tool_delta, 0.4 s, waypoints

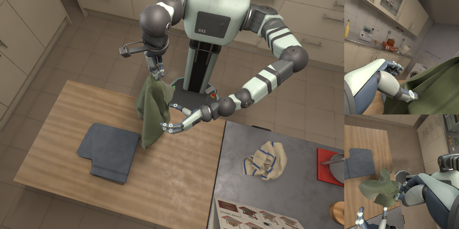R -37 550 355, 15 85 -50, -24 52 82, 0, tips 13 32 104, 18 42 105, 3 38 105, -10 38 102. L 5 670 272, -91 20 37, 37 0 93, 67, tips 12 0 105, 18 -80 106, 3 -80 105, -10 -81 102. Base. Camera 1142, 3 93 38, 100 -3 0

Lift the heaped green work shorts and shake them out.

R500500499500500500500t507541472i496473483m502487491r500501500 L504502523500500500502t500502500i500499500m500500500r500500500 B500500500
